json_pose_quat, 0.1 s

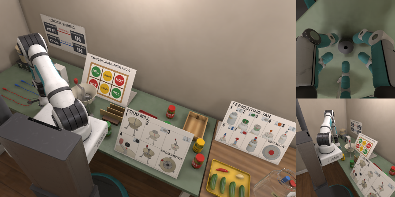R 343 440 817, 0 0 -100, 100 -6 0, 55, tips 0 -35 147, 33 -11 147, 21 29 147, -21 29 147, -34 -11 147. Base. Camera -347 -399 1924, 69 16 -71, 32 -94 10
{"arm": {"position": [0.343, 0.440, 0.817], "rotation": [0.002, 0.729, 0.685, -0.002], "gripper": 0.055, "thumb": [0.000, -0.035, 0.147], "index": [0.033, -0.011, 0.147], "middle": [0.021, 0.029, 0.147], "ring": [-0.021, 0.029, 0.147], "little": [-0.034, -0.011, 0.147]}, "base": [0.000, 0.000, 0.000]}

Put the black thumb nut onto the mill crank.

{"arm": {"position": [0.343, 0.441, 0.804], "rotation": [0.001, 0.729, 0.685, 0.000], "gripper": 0.042, "thumb": [0.000, -0.028, 0.145], "index": [0.023, -0.008, 0.144], "middle": [0.015, 0.021, 0.144], "ring": [-0.015, 0.021, 0.144], "little": [-0.025, -0.008, 0.144]}}
